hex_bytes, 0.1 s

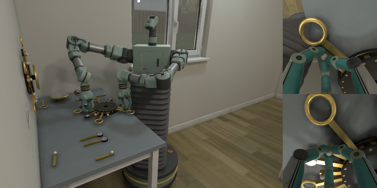R -363 531 1096, 0 100 1, 82 -1 58, 9, tips 0 -13 147, 10 6 146, -12 4 145. L -120 531 1142, 1 100 1, -60 2 -80, 10, tips 0 -2 141, 21 -8 148, -4 -15 144. Base. Camera 1404, 0 35 94, 100 -1 0

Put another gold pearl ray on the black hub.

8027FD802800800800FFF80080080080080080080080080082D7D87FF800800800FFF800800800800800800800800800800800800
